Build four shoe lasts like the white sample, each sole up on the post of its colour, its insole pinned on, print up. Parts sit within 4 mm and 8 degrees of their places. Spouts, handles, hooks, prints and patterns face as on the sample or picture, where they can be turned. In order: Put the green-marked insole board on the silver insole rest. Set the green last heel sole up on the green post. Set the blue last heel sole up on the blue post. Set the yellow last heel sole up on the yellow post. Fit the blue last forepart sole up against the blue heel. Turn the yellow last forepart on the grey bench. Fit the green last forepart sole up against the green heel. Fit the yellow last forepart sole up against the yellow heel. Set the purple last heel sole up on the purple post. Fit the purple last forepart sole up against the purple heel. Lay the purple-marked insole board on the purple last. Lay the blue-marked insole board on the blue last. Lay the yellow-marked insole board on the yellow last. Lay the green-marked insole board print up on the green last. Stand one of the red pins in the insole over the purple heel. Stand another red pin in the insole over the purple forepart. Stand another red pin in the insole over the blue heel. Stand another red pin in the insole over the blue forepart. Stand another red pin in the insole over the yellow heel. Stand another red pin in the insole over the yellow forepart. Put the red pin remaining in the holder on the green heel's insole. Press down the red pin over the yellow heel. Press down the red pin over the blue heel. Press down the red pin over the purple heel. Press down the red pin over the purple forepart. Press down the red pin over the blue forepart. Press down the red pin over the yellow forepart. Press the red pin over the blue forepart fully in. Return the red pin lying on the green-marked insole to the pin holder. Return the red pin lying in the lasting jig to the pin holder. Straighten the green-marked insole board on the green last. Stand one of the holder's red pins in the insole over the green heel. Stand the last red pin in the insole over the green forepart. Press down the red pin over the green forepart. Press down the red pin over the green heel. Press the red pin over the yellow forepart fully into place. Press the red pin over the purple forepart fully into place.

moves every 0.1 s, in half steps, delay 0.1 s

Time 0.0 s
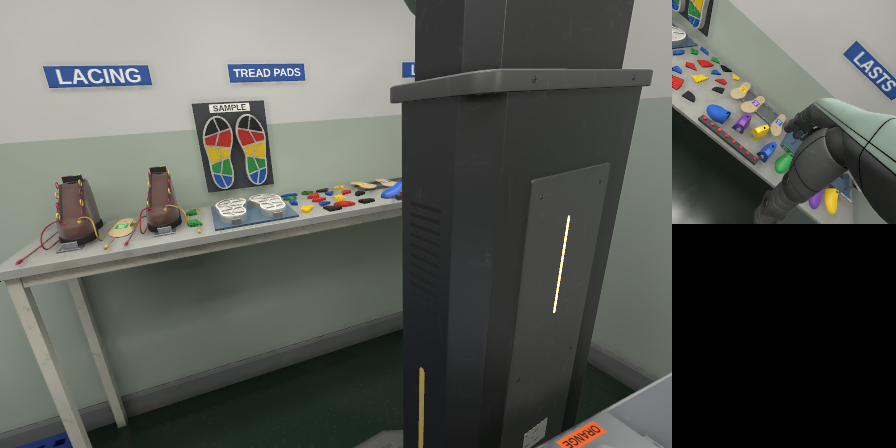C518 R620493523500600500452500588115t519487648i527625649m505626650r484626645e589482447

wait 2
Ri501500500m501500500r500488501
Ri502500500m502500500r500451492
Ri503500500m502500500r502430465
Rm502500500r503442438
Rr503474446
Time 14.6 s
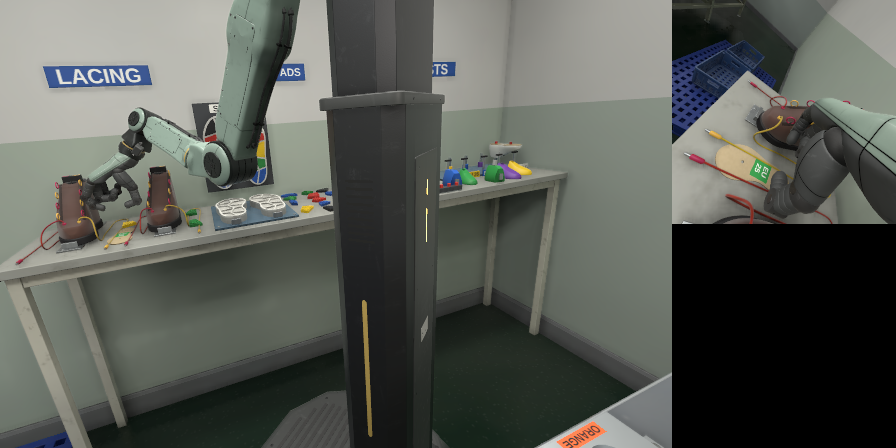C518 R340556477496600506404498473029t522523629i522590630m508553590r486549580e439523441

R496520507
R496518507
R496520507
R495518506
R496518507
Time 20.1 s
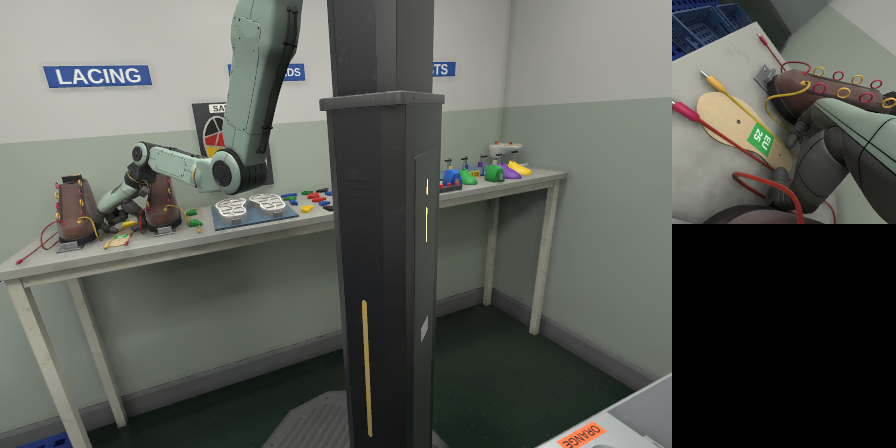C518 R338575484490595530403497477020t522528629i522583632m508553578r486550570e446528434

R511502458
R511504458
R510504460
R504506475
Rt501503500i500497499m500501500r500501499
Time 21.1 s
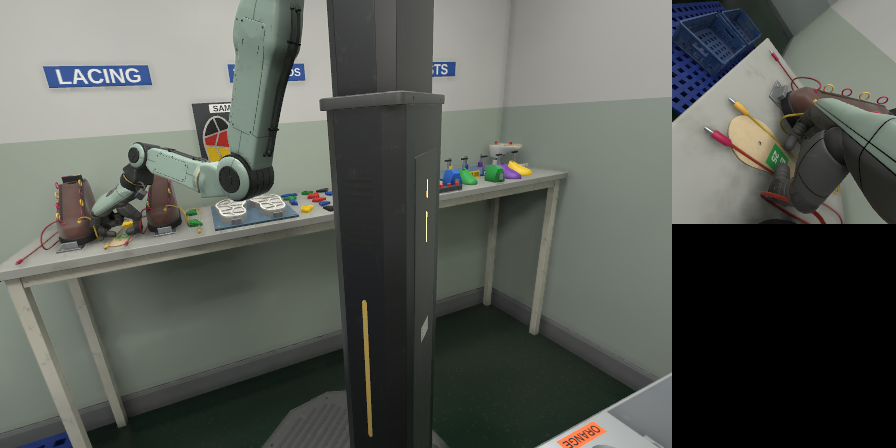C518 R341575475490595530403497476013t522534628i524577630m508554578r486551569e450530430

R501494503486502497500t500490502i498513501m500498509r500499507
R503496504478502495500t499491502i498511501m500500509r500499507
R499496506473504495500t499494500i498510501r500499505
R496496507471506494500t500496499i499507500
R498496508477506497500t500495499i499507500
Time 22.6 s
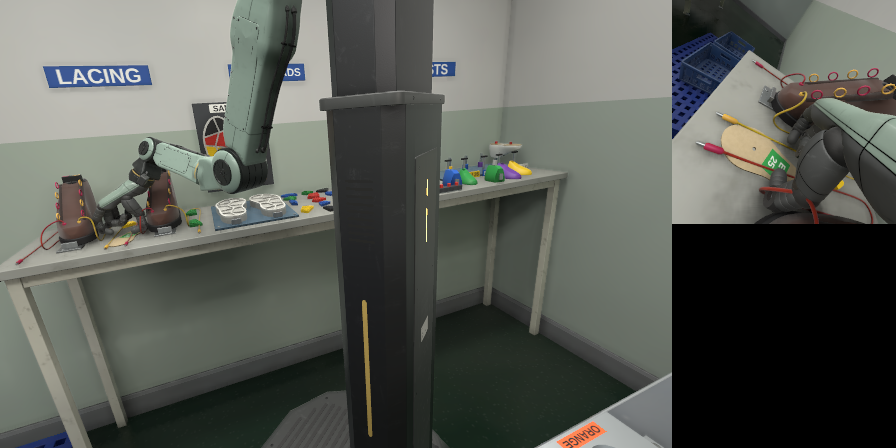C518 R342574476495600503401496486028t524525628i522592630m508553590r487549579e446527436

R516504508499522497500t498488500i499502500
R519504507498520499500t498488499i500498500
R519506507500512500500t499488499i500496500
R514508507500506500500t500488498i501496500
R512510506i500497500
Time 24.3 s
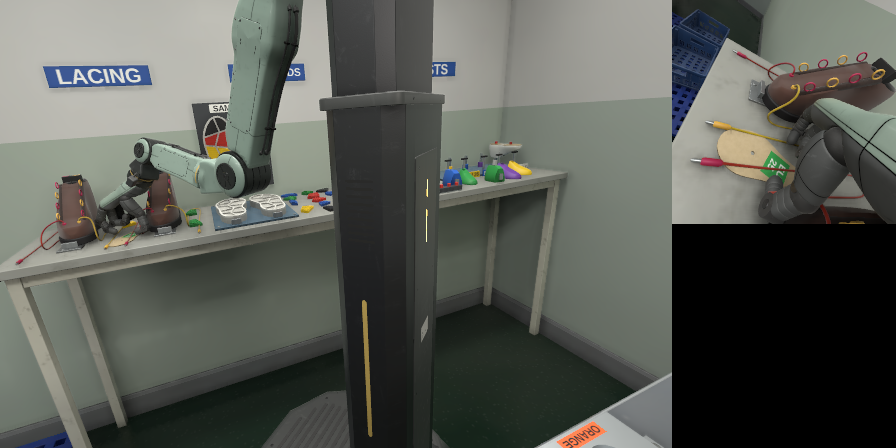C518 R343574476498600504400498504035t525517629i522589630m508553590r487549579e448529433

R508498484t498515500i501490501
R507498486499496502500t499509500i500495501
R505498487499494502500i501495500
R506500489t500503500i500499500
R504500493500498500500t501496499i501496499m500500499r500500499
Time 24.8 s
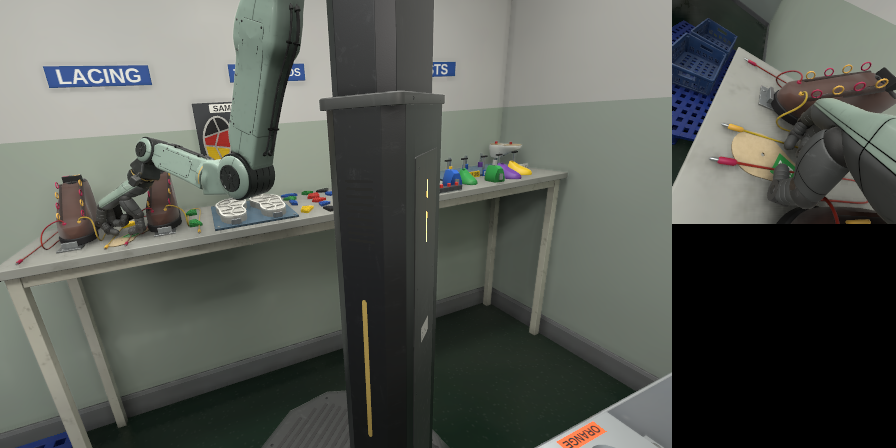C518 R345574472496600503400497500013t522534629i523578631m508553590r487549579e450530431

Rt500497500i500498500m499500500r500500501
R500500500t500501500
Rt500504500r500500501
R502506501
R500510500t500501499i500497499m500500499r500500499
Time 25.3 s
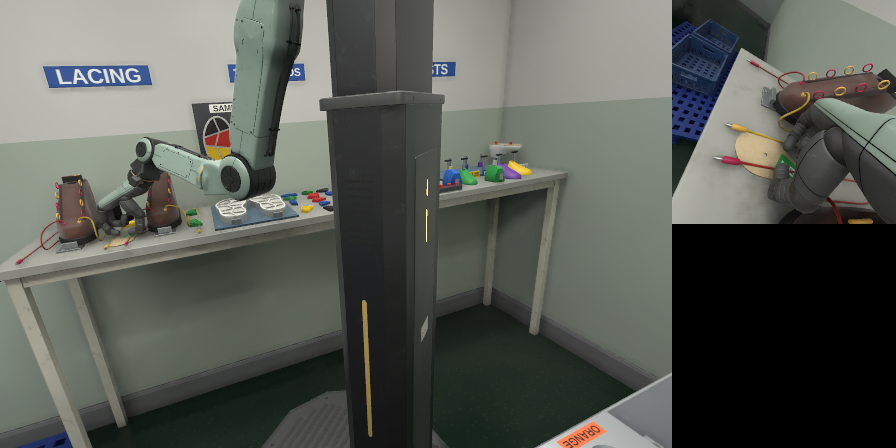C518 R346574471497600503400497499011t522534629i524576631m507553590r487549580e451530431

R500510500t500501500i500499500m501500500
R500508500i500499500
R505508491500498500500t500502499i500501500m500500501
R507508481500496500500t500501500i500502500r500500501
R509506475500494500500i500502501
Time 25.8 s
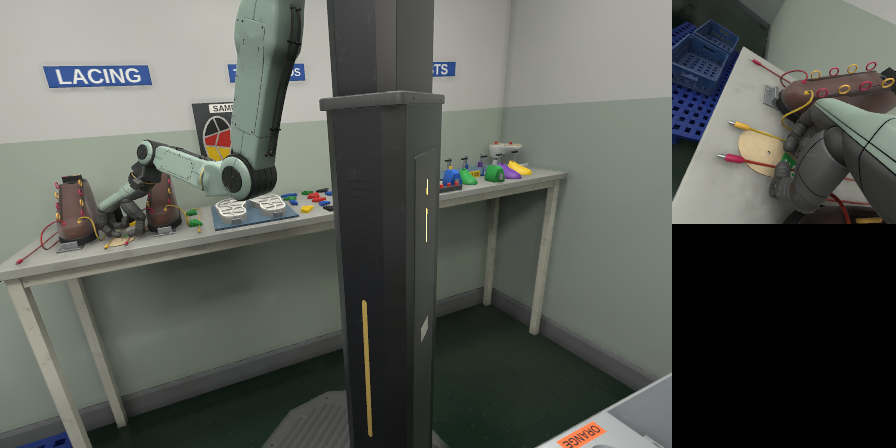C518 R346575470496600503400496498008t522537627i524575630m508552590r487549579e451530431

R509506471501492498500
R510506469501492498500t500499501
R510506469500494500500t500499502
R509506471498494499500i499501502
R510506472499492497500
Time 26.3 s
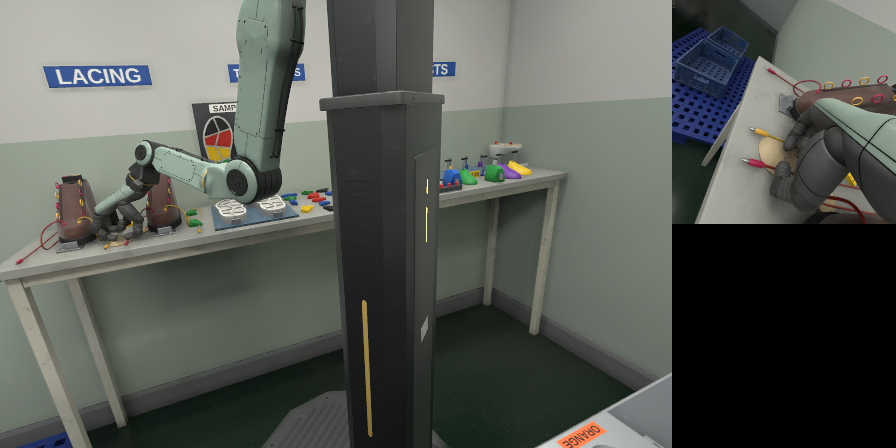C518 R348575463496600504400496492008t522537628i524576630m508553590r487549580e454532428

R510508472501492498500
R511508470501494498500t501499501
R510508472498494499500
R509508473498494499500
R509506478
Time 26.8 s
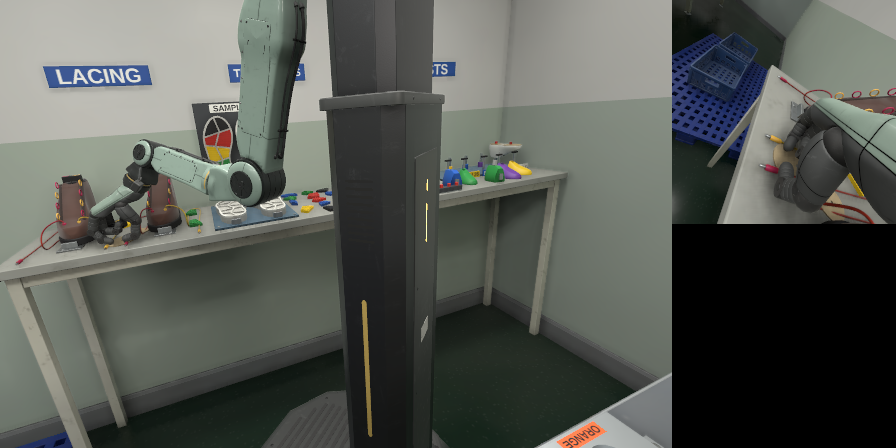C518 R350575458495600504401496486007t516539628i523577631m508553590r487549580e457532426

R507500481t506497502
R507496486t508496502i500500499
R507492486t509496501
Rt511496500i500499499
Rt512496500
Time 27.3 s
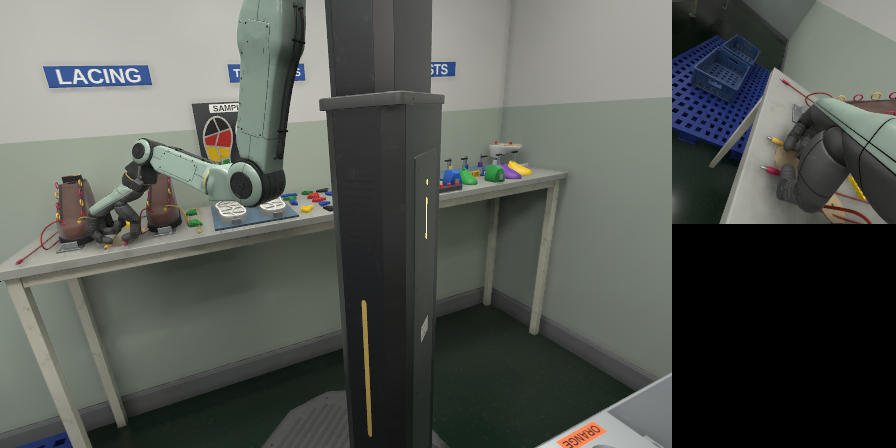C518 R350574456496600503401496485008t518537629i523577631m508553590r487549580e457533425

Rt508498500
R498502504t500501500
R499502506t497499500i500502500
R501500507500506500500t494495501i499506500
R502500510500512500500t496490502i499509500
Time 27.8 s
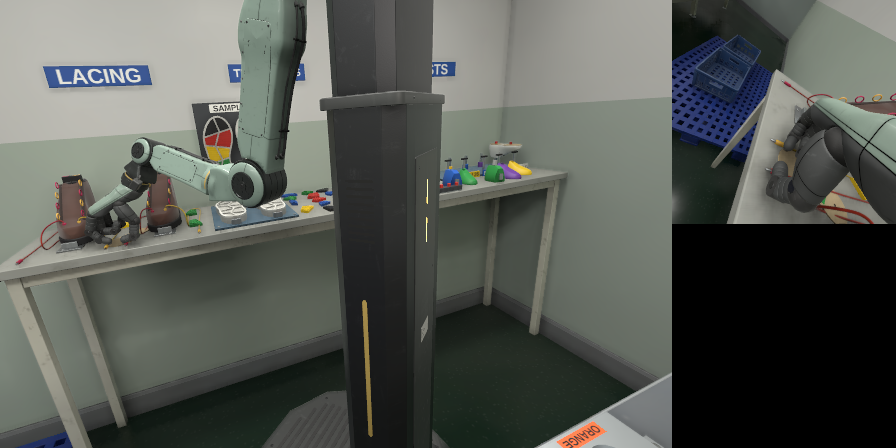C518 R351574455496600503401497486011t524535629i523577631m508553590r487549580e458533425

R501500516499522502500t498488501i499510500
R500500525500532504500t499489499i499508500
R500500530502538505500t500495499
R500498530502538505500t500500499
R500500525500534504500
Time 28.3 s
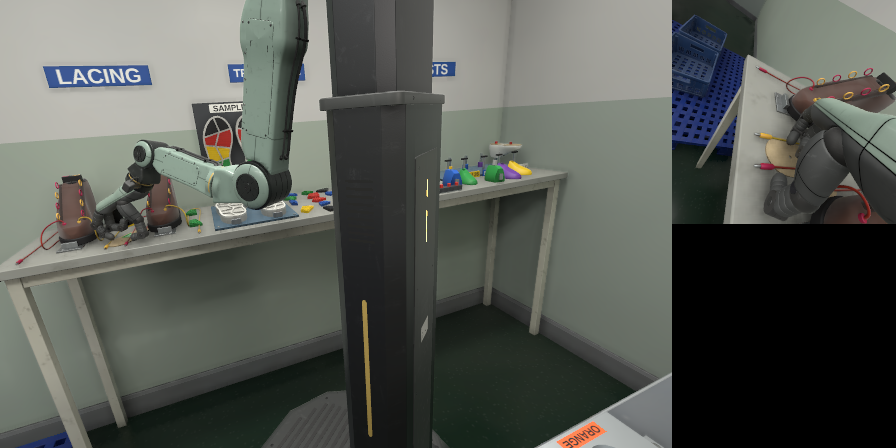C518 R351574462494600505401494513031t521521629i522590631m508552590r487549580e460534423

R501500521500530504500
R499504515501520503500
R499508506502510501500
R499510502
R500512500
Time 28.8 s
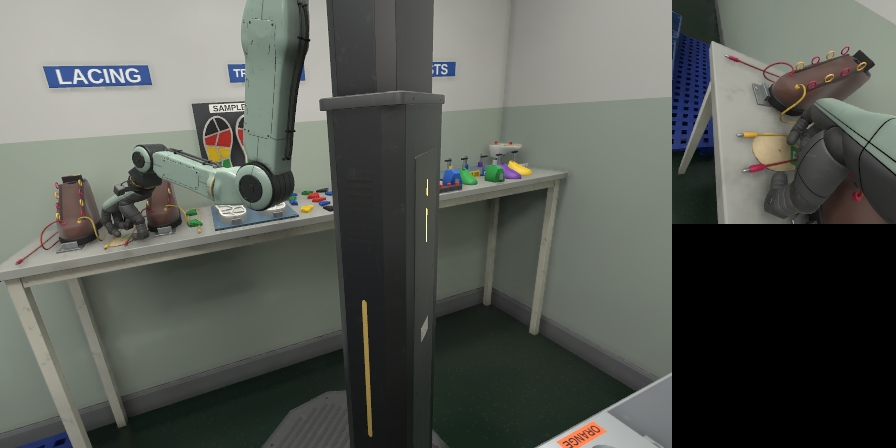C518 R351575466493600506406491532030t521523629i522590631m508552590r487549580e462534422

hold
hold
hold
R495504502500502500500t501500501
R487504504
R482504504500502500500
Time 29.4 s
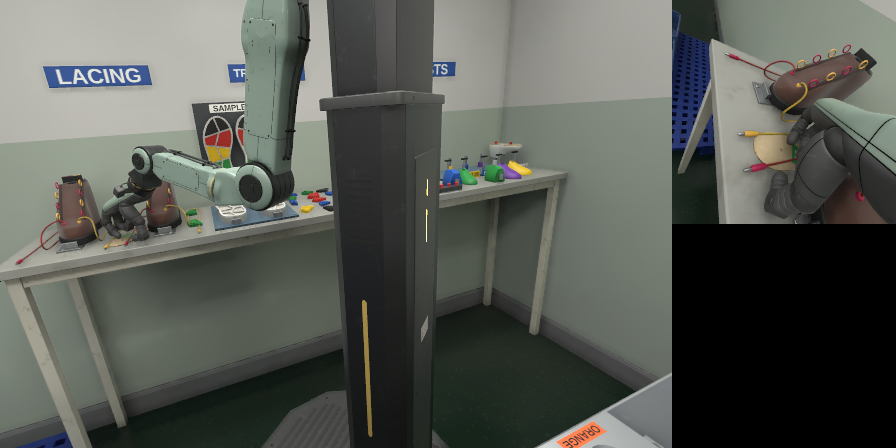C518 R351576466493600506406492533029t521523628i522590630m508552590r487549580e462534422

R481504506500504500500
R483506507500504500500
R484504505500504500500t500499501
R482504504502504501500
R479506505502504501500
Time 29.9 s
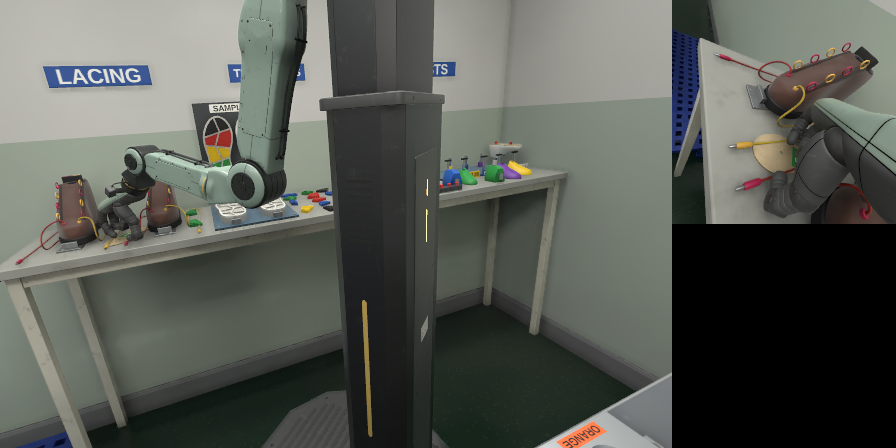C518 R346575467494600506407492536029t522523629i522590630m508552590r487549580e457533424

R482506504
R487506504500502500500
R492506503
hold
hold
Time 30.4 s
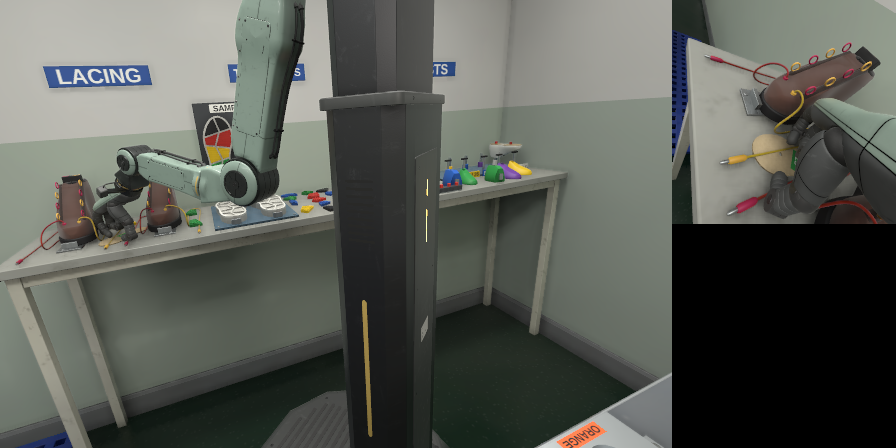C518 R342575469494600506408492539030t522522629i522590631m508552590r487549580e453532425

R502500501
R505494503
R503494515498498499500t500500499
R501494532496496498500t500500499
R499496540495494497500
R499498540496494495500
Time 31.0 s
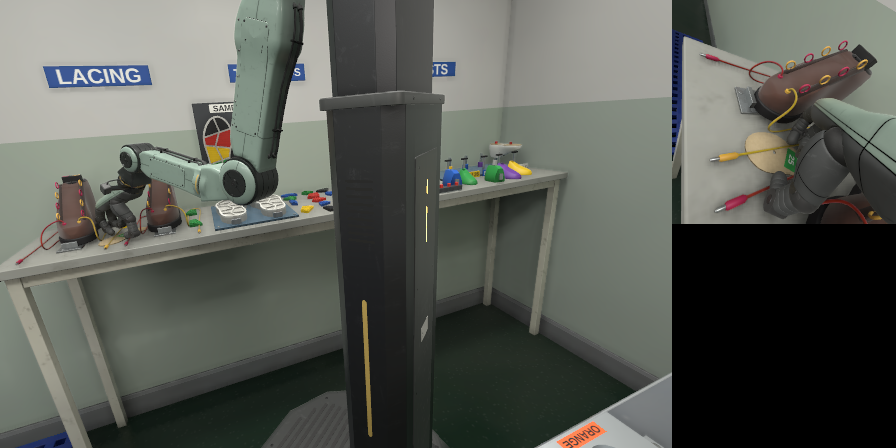C518 R342575471495600505408493538030t522522629i522590631m508552590r487549580e452531426

R500500534497496496500
R500498527498496499500
R500498513
hold
hold
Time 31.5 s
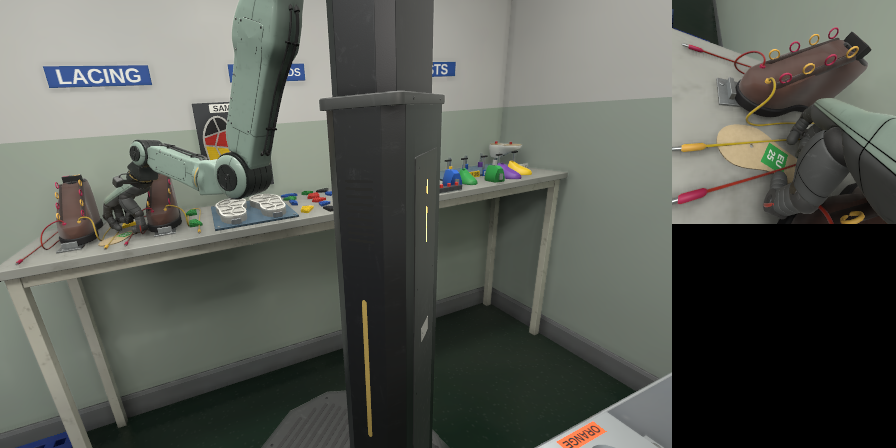C518 R343574480497600502406496533030t522522628i522590631m508552590r487549580e449529431

R500506500
R499512502
R499514502
R500510500500502500500
R500508500
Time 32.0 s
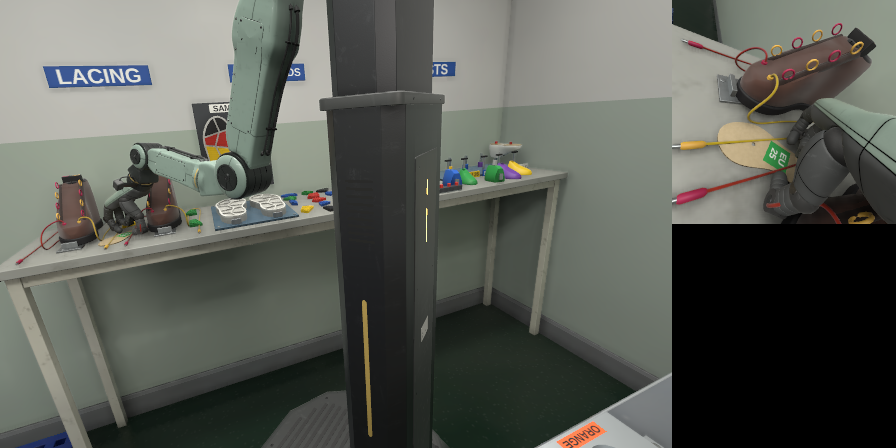C518 R342576480497600502406496534030t522522628i522590630m508552590r487549580e448529431

hold
Rt500500501
hold
Rt500502501i500498500
R502506501t500505501i500495500
Ri501495500
R500506500t500505500i500495500
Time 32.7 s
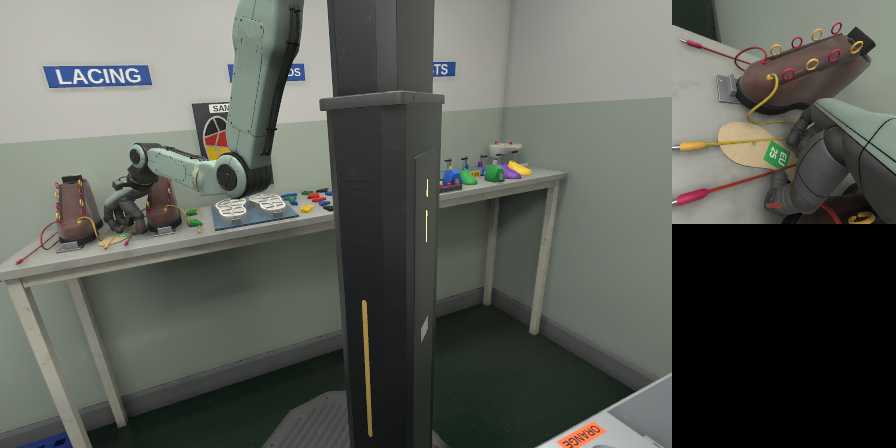C518 R342576480497600502406497534028t522524628i522589630m508552590r487549580e448529431

Ri500495500
R500504500t500499500i500499500
Rt500501500i500498499m500500498r500500498
Rt501502499i501497498m500499496r500500496
hold
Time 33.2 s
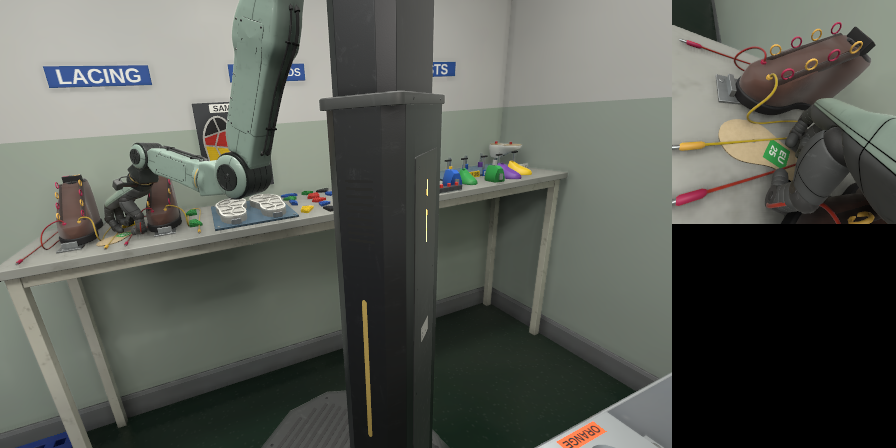C518 R342576480497600502406496534023t522526628i523584631m508553590r487549580e448529431

Rt500503500i500496499m500500496r500500496
Ri500495499m500500496r500500497
R499504497m500500496r500500497
Rm500500496r500501497
hold
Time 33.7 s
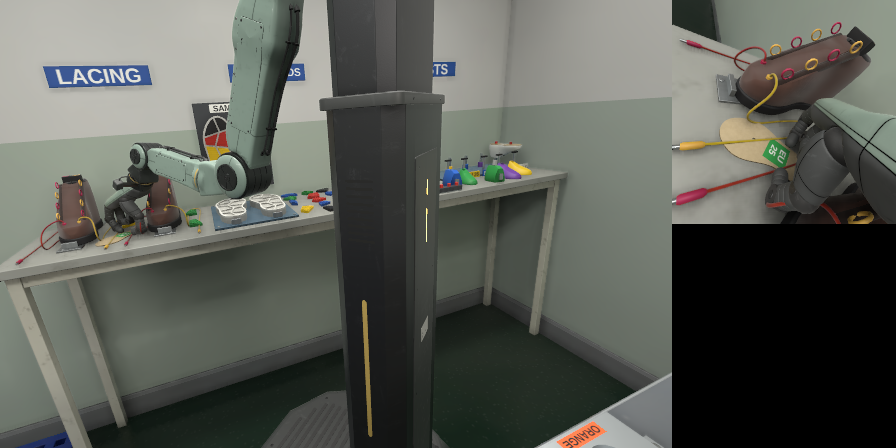C518 R342576480497600502406497534022t522527629i522584631m508552583r487549574e448529431

Rm500501497r500501497
hold
hold
R499504493
R498502487
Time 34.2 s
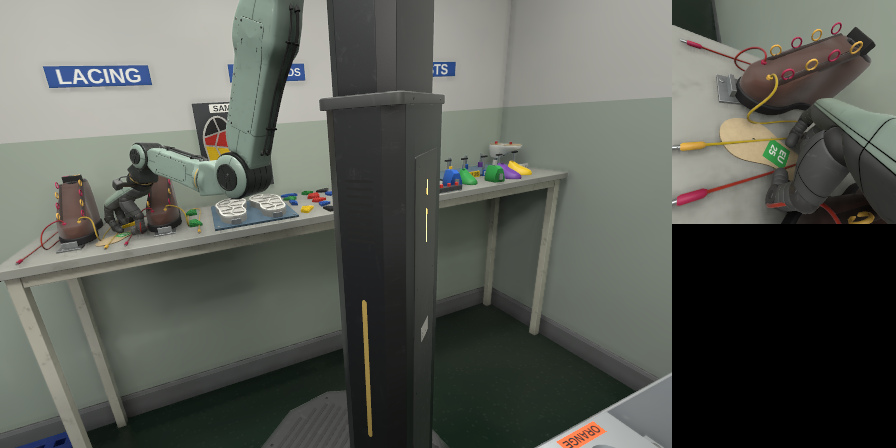C518 R342576480497600502406497534022t522527629i522584631m508553579r487550570e448529431

R497500485
R496498487
R497498492
hold
hold
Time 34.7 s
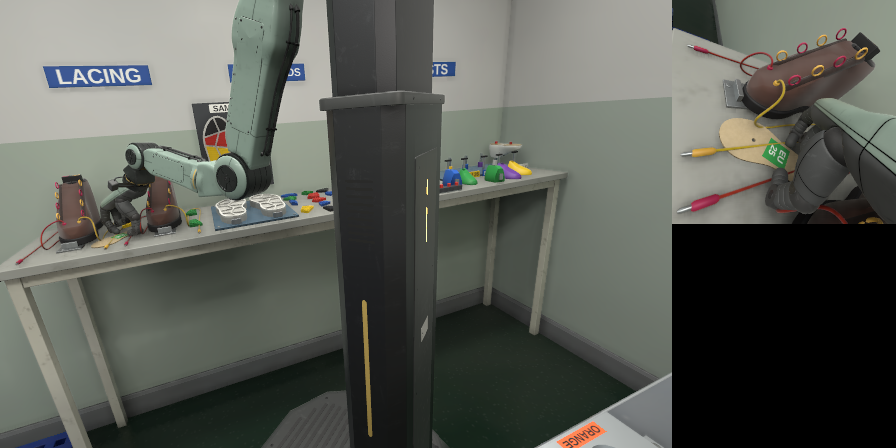C518 R341576477497600502406497534022t522527629i522584631m508553579r487550570e449530430

R503498495
R506496488
R508496480
R511496474
R513498466
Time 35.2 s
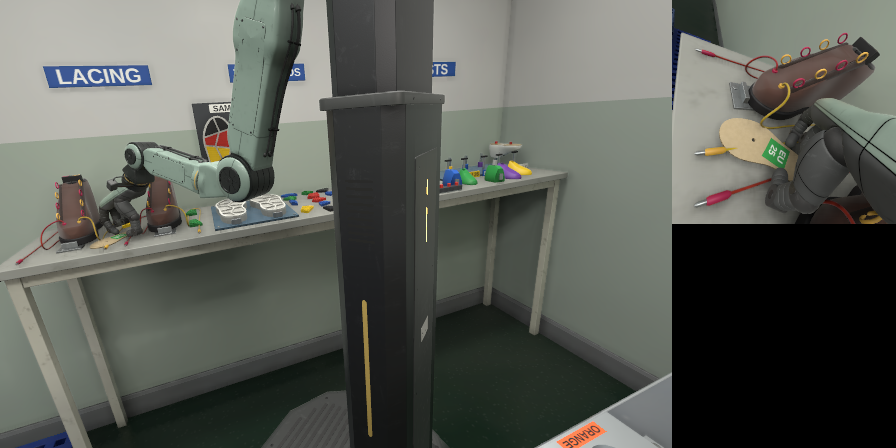C518 R343575475497600502406496534022t522527629i522584631m508553579r487550570e450530429

R519500456
R522500449
R522500449
R521502455
R520504458t500501499m500501499r500501499
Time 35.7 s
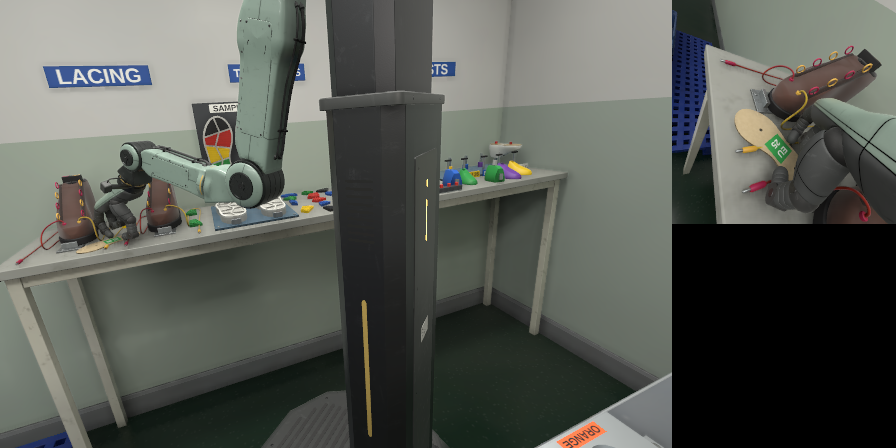C518 R347574464496600503407495536027t522529629i520597634m508553579r487550570e457533423

R517504468
Ri504477494
R511506479
R511506479
R502496496500500500500 B500500500
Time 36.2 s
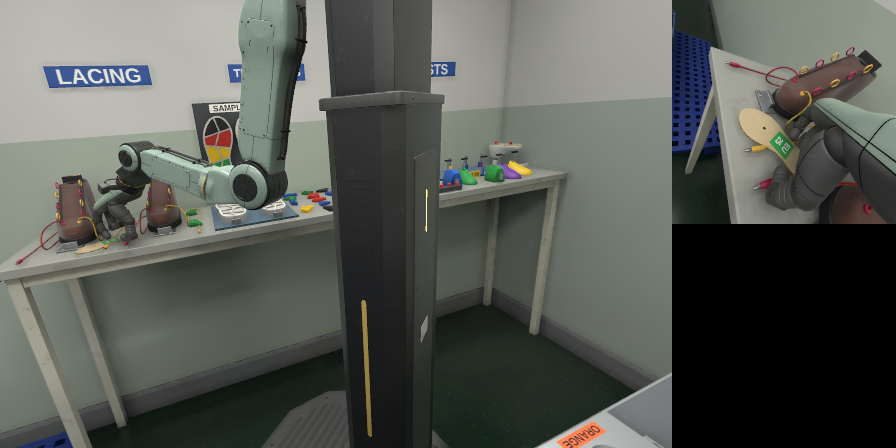C518 R348574462496600503407495537030t523530628i519604635m508554578r486551569e459533422

hold
R506500492
hold
hold
R509502491
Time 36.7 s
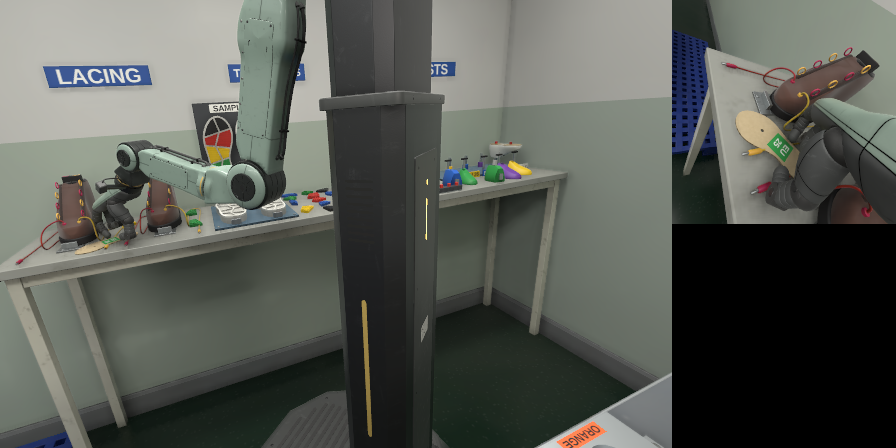C518 R347573462496600503408495539028t522530628i520600635m508554578r486551569e458533422

hold
hold
hold
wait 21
R507504495
R507506499
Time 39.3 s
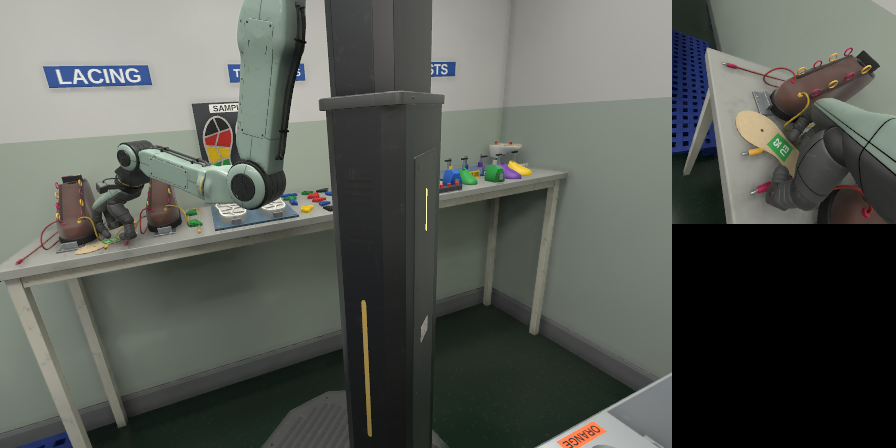C518 R347573462496600503408495538028t522530628i520600635m508554578r486551569e458533422

R506508501
R507510504
R508508502
hold
hold
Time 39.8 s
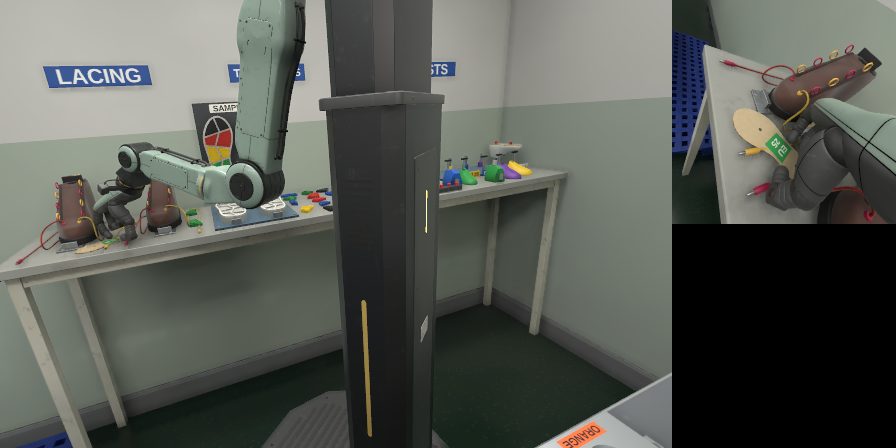C518 R346574464496600503408495538025t522530628i521595634m508554578r486551569e457533423

hold
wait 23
R506502492500504500500
R507504490500510500500
R506504489498516499500
R506504489499520497500
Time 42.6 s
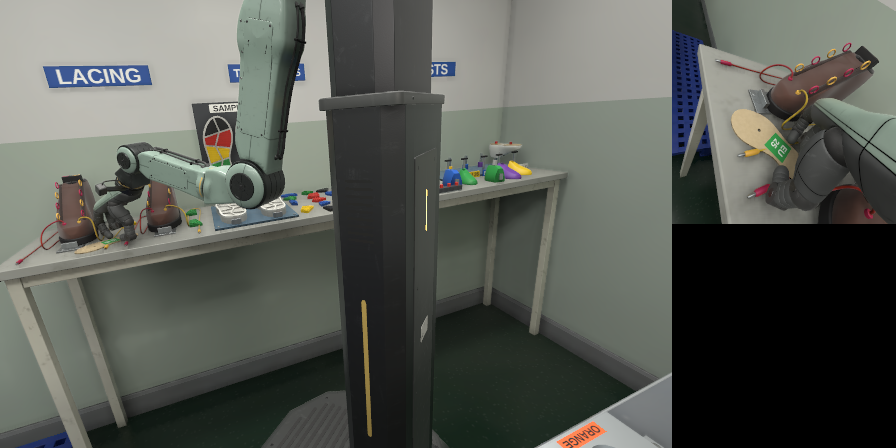C518 R346575464496600503409495542025t522530628i521594633m508554578r486551569e457533422

R506504489499520497500
R504504488498520499500
R504504488498520499500
R506506489499520497500
R505510491501514498500
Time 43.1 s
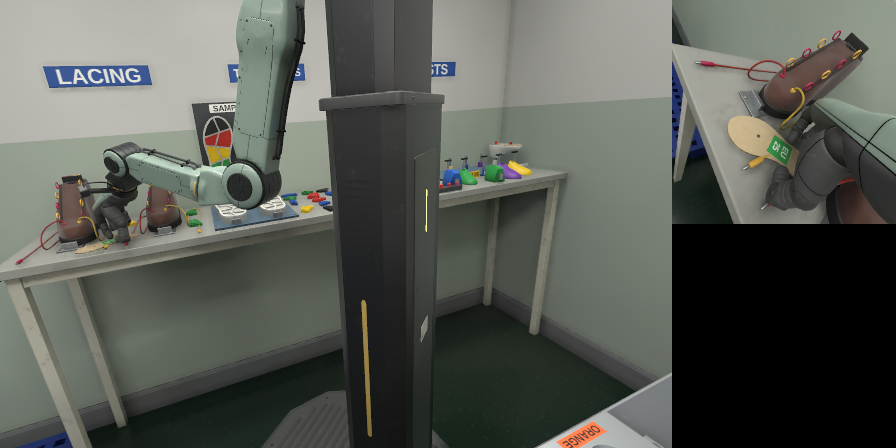C518 R345575462497600503419496559025t522530628i521593633m508554578r486551569e455533421

R503512495
R501510498498502499500
R497510501
R495510502
R495508502
